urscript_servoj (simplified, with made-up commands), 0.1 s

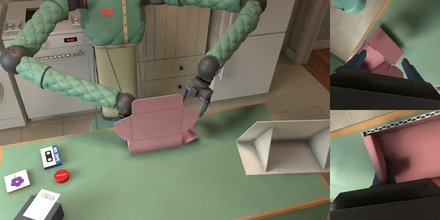R joints 84 26 -98 91 84 -79 63, 814 -18 18, 0 0 -100, -5 100 0, 9. L joints 102 52 -109 101 106 -70 -12, 795 272 154, -2 -24 -97, 82 55 -15, 100. Torso joints 722. Base. Camera 1851 -88 1092, -74 17 -66, 20 98 3
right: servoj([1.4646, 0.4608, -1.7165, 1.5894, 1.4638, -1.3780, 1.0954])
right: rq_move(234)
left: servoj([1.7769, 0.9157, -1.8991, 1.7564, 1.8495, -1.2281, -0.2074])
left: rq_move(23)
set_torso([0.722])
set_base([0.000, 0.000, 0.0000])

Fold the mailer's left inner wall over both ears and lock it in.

right: servoj([1.4647, 0.4610, -1.7165, 1.5875, 1.4655, -1.3793, 1.0924])
right: rq_move(239)
left: servoj([1.7174, 1.0094, -1.8607, 1.7087, 2.0496, -1.1407, -0.0372])
left: rq_move(7)
set_base([0.000, 0.000, -0.0003])
